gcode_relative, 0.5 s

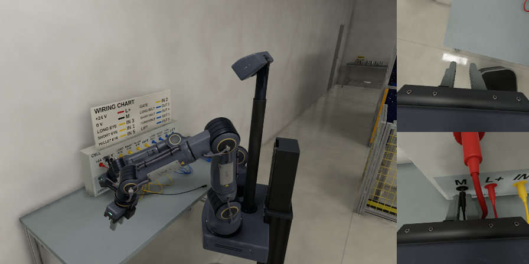R 777 -24 84, 66 -25 -71, -35 -94 0, 11. L 407 410 254, 36 -8 -93, -20 -98 0, 26. Base. Camera -48 1029 890, 24 -90 -37, -96 -26 2

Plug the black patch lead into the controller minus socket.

T1 G91 G1 X12.8 Y-4.6 Z0.9 A-0.5 B-1.1 C0.0 S0.2
T2 G91 G1 X-0.4 Y-0.1 Z0.2
M100 (base) -0.3 0.1 0.0
